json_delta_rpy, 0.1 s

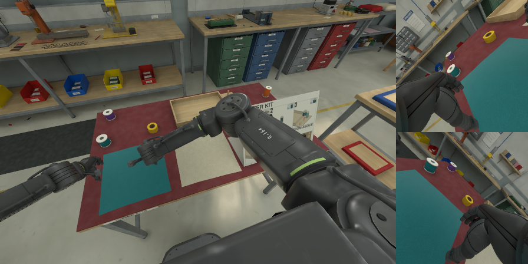R 523 60 91, 3 0 -100, 100 3 3, 65, tips 13 0 105, 18 77 106, 3 79 105, -10 79 102, -24 81 89. L 518 291 90, 2 0 -100, -100 -2 -2, 65, tips 13 0 105, 18 -77 106, 3 -79 105, -10 -79 102, -24 -81 89. Base. Head -18 50. Camera 128 -22 679, 61 -20 -77, -31 -95 0

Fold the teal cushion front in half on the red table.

{"right": {"position": {"x": -0.6, "y": 0.0, "z": -5.0}, "grip": 0.56, "thumb": {"thumb_x": 0.0, "thumb_y": 3.8, "thumb_z": 0.3}, "index": {"index_x": 0.0, "index_y": -4.0, "index_z": 0.2}, "middle": {"middle_x": 0.0, "middle_y": -4.3, "middle_z": 0.0}, "ring": {"ring_x": 0.0, "ring_y": -4.3, "ring_z": -0.1}, "little": {"little_x": 0.1, "little_y": -3.8, "little_z": 0.3}}, "left": {"position": {"x": 0.5, "y": -0.2, "z": -4.6}, "grip": 0.56, "thumb": {"thumb_x": 0.0, "thumb_y": -3.8, "thumb_z": 0.3}, "index": {"index_x": 0.0, "index_y": 4.0, "index_z": 0.2}, "middle": {"middle_x": 0.0, "middle_y": 4.3, "middle_z": 0.0}, "ring": {"ring_x": 0.0, "ring_y": 4.3, "ring_z": -0.1}, "little": {"little_x": 0.1, "little_y": 3.8, "little_z": 0.3}}}
